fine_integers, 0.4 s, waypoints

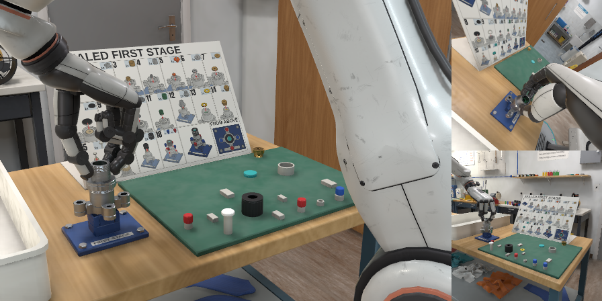R 622 51 128, 2 1 -100, 12 -99 -1, 23, tips 21 45 176, 34 89 177, 9 90 177, -14 58 83, -30 58 75. Base. Camera -97 340 406, 75 -57 -32, -61 -80 0
62175,5080,12850,-31258,-1908,-382,2312,2075,4504,17596,3413,8942,17743,882,8951,17680,-1367,5805,8341,-3025,5817,7541,0,0,0

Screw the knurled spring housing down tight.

62283,5072,12809,-30149,8843,-147,881,2223,5173,17453,3320,8659,17644,898,8655,17614,-1422,5887,8065,-3000,5879,7345,21,56,-1
